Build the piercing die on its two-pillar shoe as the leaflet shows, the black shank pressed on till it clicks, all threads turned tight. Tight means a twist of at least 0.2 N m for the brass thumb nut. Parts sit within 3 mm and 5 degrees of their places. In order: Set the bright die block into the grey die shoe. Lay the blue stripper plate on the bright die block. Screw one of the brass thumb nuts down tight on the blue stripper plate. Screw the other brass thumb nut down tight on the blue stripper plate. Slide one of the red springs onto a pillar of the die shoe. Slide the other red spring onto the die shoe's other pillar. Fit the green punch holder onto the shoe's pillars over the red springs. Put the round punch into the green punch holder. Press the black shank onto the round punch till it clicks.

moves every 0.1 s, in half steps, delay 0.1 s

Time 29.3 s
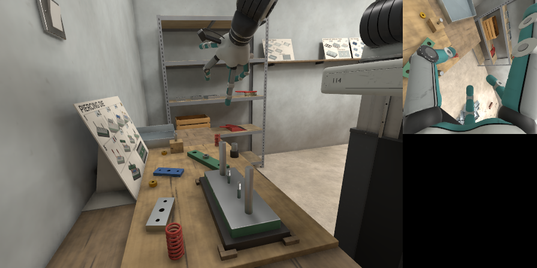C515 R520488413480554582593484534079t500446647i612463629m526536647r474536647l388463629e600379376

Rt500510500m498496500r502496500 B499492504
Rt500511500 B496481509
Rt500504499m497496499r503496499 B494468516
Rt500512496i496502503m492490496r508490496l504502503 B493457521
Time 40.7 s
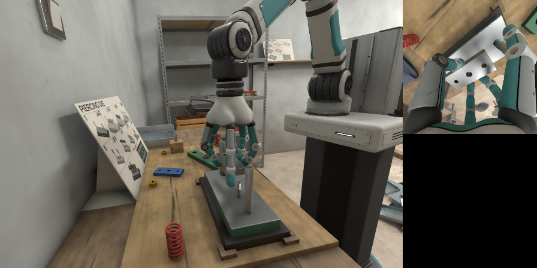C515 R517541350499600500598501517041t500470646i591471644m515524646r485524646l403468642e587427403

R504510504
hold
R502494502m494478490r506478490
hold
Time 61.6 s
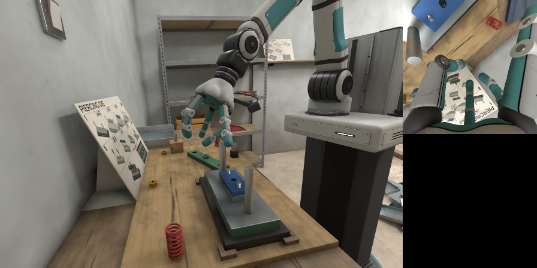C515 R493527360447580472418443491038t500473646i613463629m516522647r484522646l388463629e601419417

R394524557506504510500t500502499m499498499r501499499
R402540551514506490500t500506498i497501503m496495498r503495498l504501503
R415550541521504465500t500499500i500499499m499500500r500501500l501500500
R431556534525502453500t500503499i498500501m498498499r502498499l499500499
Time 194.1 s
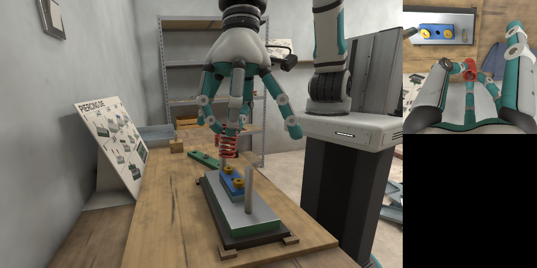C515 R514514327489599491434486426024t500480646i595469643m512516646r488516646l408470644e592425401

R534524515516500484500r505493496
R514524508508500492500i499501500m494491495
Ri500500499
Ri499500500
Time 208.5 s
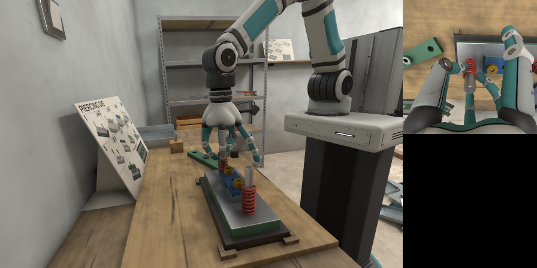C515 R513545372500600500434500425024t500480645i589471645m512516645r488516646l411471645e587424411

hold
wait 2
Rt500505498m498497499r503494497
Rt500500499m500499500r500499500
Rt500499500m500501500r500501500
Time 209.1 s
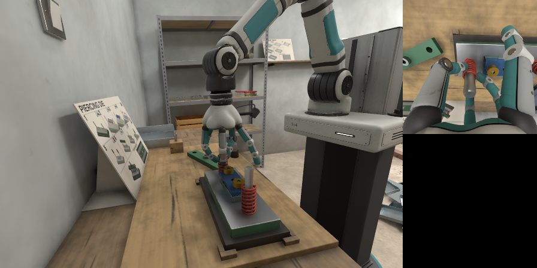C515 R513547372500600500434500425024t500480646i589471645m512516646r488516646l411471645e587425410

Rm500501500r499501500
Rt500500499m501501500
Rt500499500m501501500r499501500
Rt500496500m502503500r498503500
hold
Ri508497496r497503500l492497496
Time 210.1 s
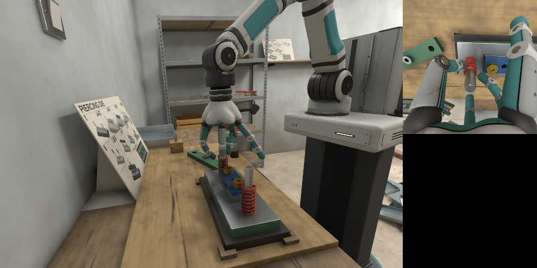C515 R513542372500600500434500425037t500474646i603466637m515521646r484521647l397467638e588424411

R502404514485504528500t500497500i505499496m502502500r499502500l493498494
R495428544477506547500t500494500i503499498m504505500r497505500l497499497
R486464574476510555500t500491500i504499497m505507500r495507500l498499498
R481486597482514553500t500491500i504498496m506508500r494508500
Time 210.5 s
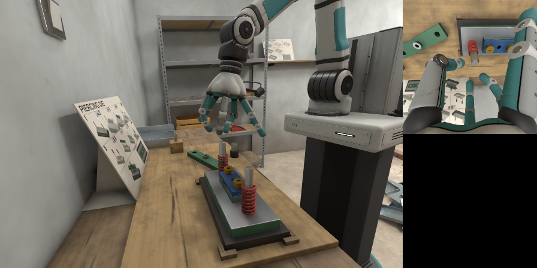C515 R512526378473596488435473429045t500469647i609465633m518525647r482525646l391465633e606417421

R475502607489516542500i503499497l496499496
R473516611499516518500
R471530605508518492500i502499498
R471548591513516462500i503499497
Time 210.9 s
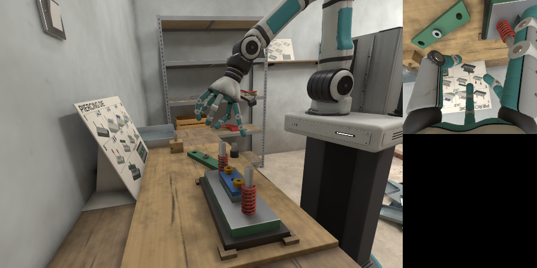C515 R506527400452586487435454439061t500462647i611464631m523531647r477531647l391465633e619415428

R472562573514514444500
R478572555512510440500i501500498
R483578543510508444500
R491576530507506462500i502499498
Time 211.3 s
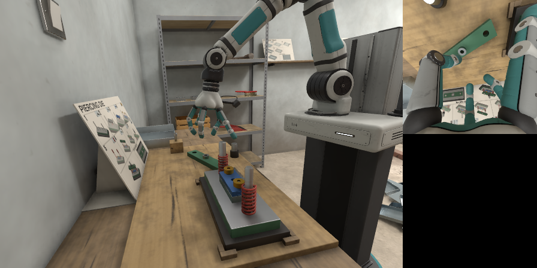C515 R502541415488599498419489443062t500461647i611464631m523531647r477531647l391465633e596419426

R497572518504502484500
R500556508
R502538504500500500500i502500498
R502518502
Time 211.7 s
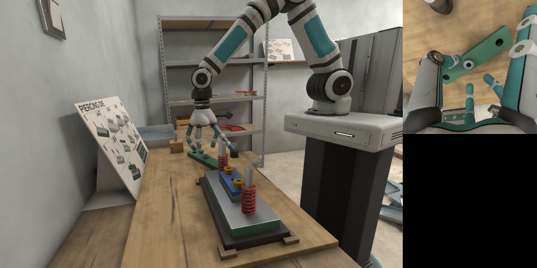C515 R501555418500600500417500444062t500461647i612463630m523531647r477531647l391465633e579426425

Ri501500499
hold
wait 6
R502500500
hold
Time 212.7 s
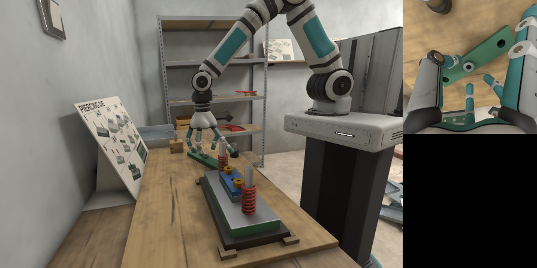C515 R501557418500600500417500444062t500461647i611464631m523531647r477531647l391465633e578427425

hold
R500498500
hold
R502500500
R502518502
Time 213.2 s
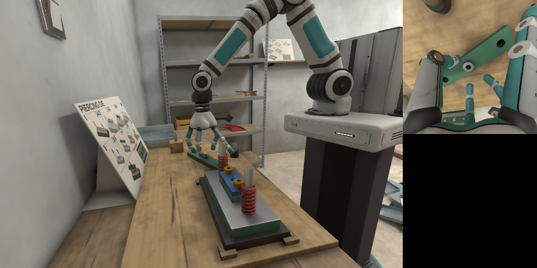C515 R501557418500600500417500444062t500461647i611464631m523531647r477531647l391465633e577427425

R502540502500498500500
R502546502
R502540502
R502522502
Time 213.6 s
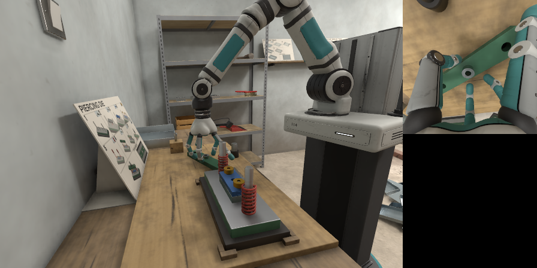C515 R501564418500600500417501444062t500461647i611464631m523531647r477531647l391465633e573430425

hold
R502498500
hold
hold
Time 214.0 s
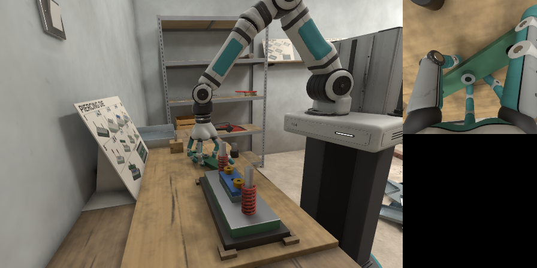C515 R501567418500600500417500444062t500461647i611464631m523531647r477531647l391465633e572431425

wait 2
Rt500503500m498498500r502498500
Rt500507500m496495500r504495500
Rt500510500m494492500r506492500
Rt500505500m494491500r506491500
Rt500499500i501499498m497496500r503496500
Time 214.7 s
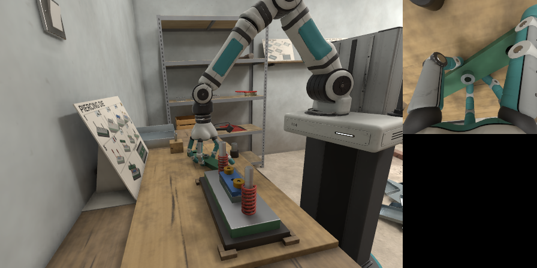C515 R501567418500600500417500444051t500467647i611464631m520527647r480527647l391465633e572431424

Rt500511495i500500499m495493496r504493496l498499498
R502500502t500524488i498501502m490486491r510486491l500499500
Rt500532482i496501503m486479486r514479486l503501503
R500486502i495501504m488479487l505502504
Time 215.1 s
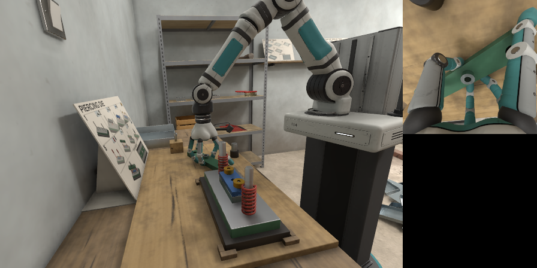C515 R501567418500600500417500444045t500468646i608465633m516525646r483525646l391465633e571431425

R500458502500502500500i495502504m490478488r511478488l506502505
R500428500500504500500i497501502r509478488l506502504
R500394500500508502500m492477488r508477488l505501504
R502388494500510502500i499501501
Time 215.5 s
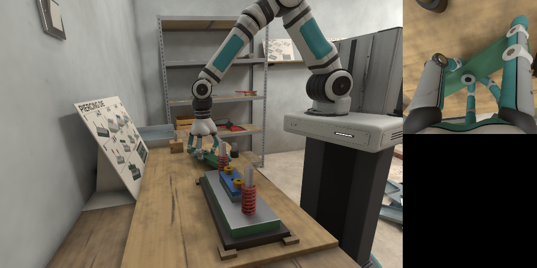C515 R501561418501600500417501445043t500470646i601467639m514525646r486525645l397467638e576429425

R504392484500510500500m493477488r507477488l505502503
R509402470500510498500m493476488l502501502
R511410454500512500500m494476488r506476488l502502501
R514418442500514500500l503502502
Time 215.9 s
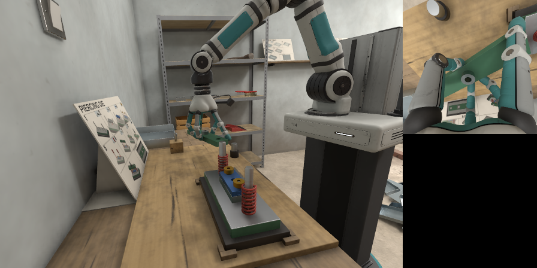C515 R502539414500600500413500451043t500470646i599467640m514525645r486525645l401467640e588422425

R516428431500514500500
R520442423500514500500m495475488r505476488l504502503
R521454417500514500500
R521466413498514498500t500530483r504476489l502502502
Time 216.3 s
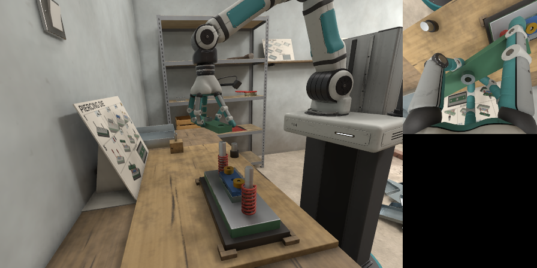C515 R505525400500600501408500461043t500470646i600467640m515525646r485525645l402467641e595420422

R521478411498514498500m496475489l500501500
R521486409500514500500l498501499
R523490409500512500500
R523492409498512500500m497475488r503475489l497501498
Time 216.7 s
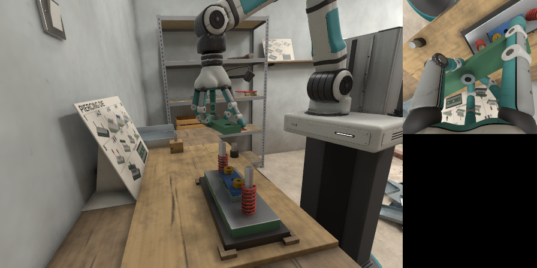C515 R510522380500600501404500471043t500470646i600467640m515525646r485525645l403467642e596420418

R523496411498512500500
R521502413498510500500
R522512421498508500500m498475489r502475489
R516520439498506500500
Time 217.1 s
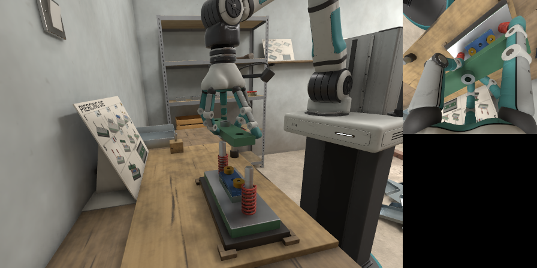C515 R514523359500600501402500480043t500469646i600466640m515525646r485525646l404467642e594422411

R509524468r501475489
R502516490
R502504502
Rm499475489r500475490
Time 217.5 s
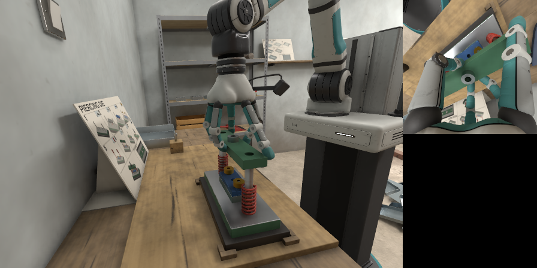C515 R516530350500600500402500483043t500469646i600466640m515525646r485525646l404467642e591424406

hold
Rm500475489r499475489
hold
hold
Rt500530483m501475489r498474489
hold
hold
Rm502475489r497474489
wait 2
R500488504
Rm503475490r496474490
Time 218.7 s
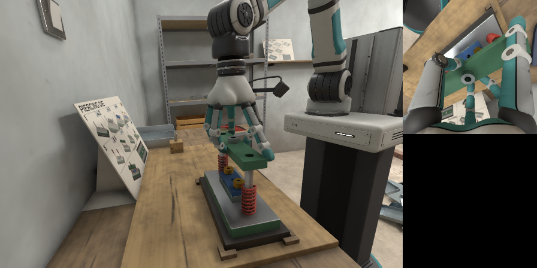C515 R516530350500600500402500482043t500469646i600466640m516524646r485524646l404467642e591424406

hold
hold
R502494502m504474490r495474490
R500498502
R500498502
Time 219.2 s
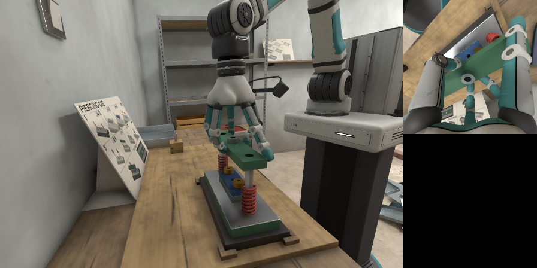C515 R516530350500600500402500482043t500469646i600466640m516524646r484524646l404467642e591424406

R500498504
R502500504m505474490r494474490
R502502504
R502498502
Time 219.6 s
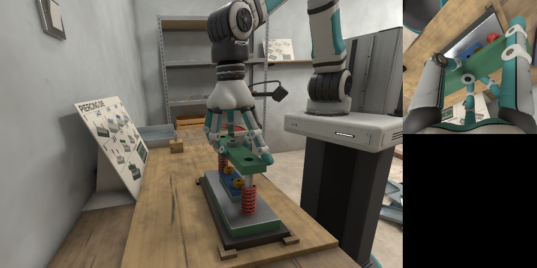C515 R516532350500600500402500482043t500469646i600466640m516524646r484524646l404467642e590425405

hold
hold
Rm506474490r493474490
hold
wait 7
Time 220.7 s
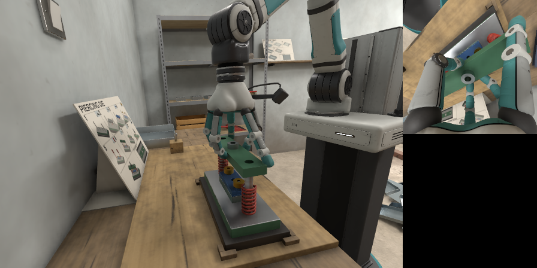C515 R516533350500600500402500482044t500469646i600466640m517524646r483524646l404467642e590425405

hold
hold
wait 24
R500500502
R500512502
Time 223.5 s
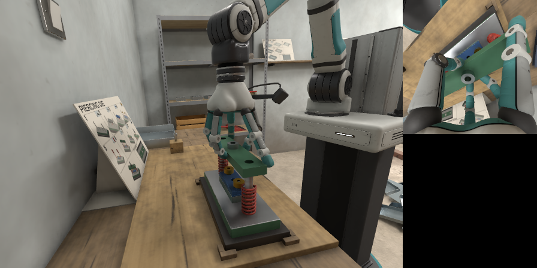C515 R516533350500600500402500482044t500469647i600466640m517524646r483524646l404467642e590425405

R500518504
R502514504
R502512502500498500500
R502510502
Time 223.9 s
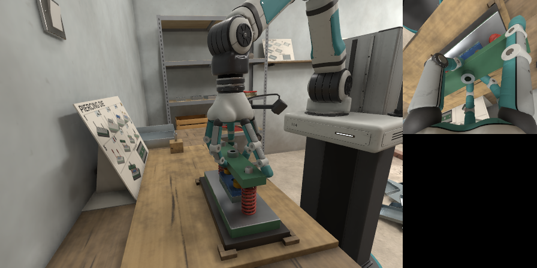C515 R516539350500600500402500482044t500469647i600466640m517524646r483524646l404467642e588426404

R500502502
R500494504
hold
hold
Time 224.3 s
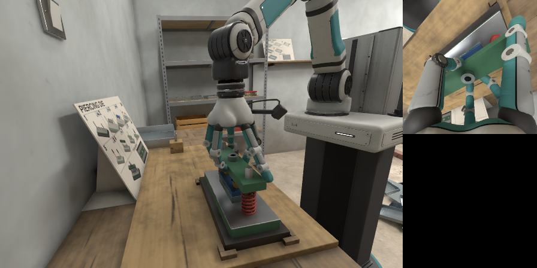C515 R516541350500600500402500482044t500469647i600466640m517524646r483524646l404466642e587427403

R502500502t500516493i500501500m498489496r501489496l500501500
R502498502t500501500i499500500m500499500r500499500l499500500
Rt500499500i500501500m501500500r499500500
Ri502500499m502500500r499500500
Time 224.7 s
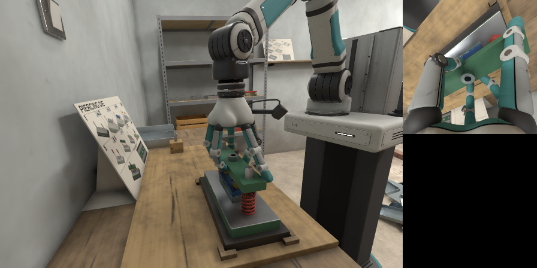C515 R516541350500600500402500482046t500467647i598466641m517525647r483525647l404466642e587427403

Rt500500499i502500499m502500500r499500500l501501501
Rt500500499m502500500r498500500l500501501
Rt500496500i503500498m505504500r495504500l499501499
Rt500495500i506501496r495504500l492500495
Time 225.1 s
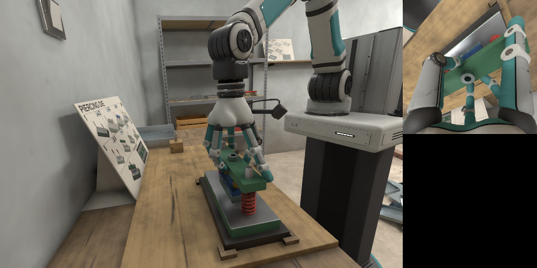C515 R516541350500600500402500481050t500466647i599465640m519527647r482527647l404466642e587427403

Rt500497500i512499491l483498488
R500488502t500500499i510499493m501501500r499501500
R500462502t500501500l493499494
R496436512t500503500i506498494m498498500r502498500l494498494
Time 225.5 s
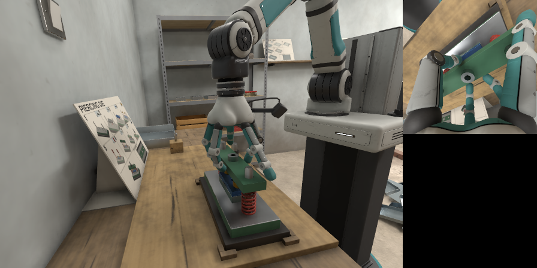C515 R516539350500600500402500481059t500462646i608465634m522530647r478530647l391465633e587427403

R487414534498500502500t500506500m496495500r504495500l496498496
R476410561492500512500t500509500m494492500r506492500
R467428585483502531500t500510500m493491500r507491500
R463452601477502549500t500504500m496495500r503495500
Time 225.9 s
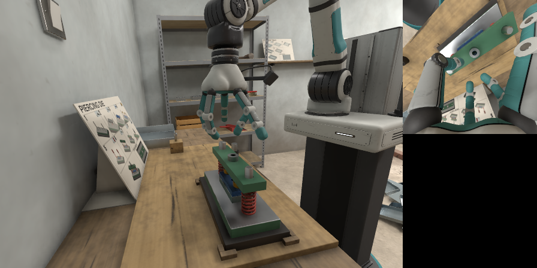C515 R512522359493600495402492482044t500470646i613463629m518524647r482524647l390464632e594422411

R461470605476502561500t500505500m497496499r503496499
R461480605480502565500t500505498i499500501m497495498r503495498
R457490609488504564500t500501500i500500501m499498500r501498500
R454498615496506558500t500502499m499498499r501499499
